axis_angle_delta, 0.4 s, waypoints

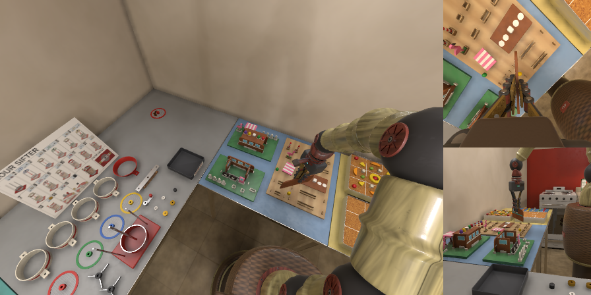R 498 -75 164, -1 0 -100, -89 -45 1, 6. Base. Camera 49 206 935, 57 12 -81, 21 -98 0

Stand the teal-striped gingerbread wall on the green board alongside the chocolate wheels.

position: 0.2 6.0 1.8; rotation: 0.02 0.00 1.00 26.5; gripper: 0.7
base: 0.0 0.0 0.0
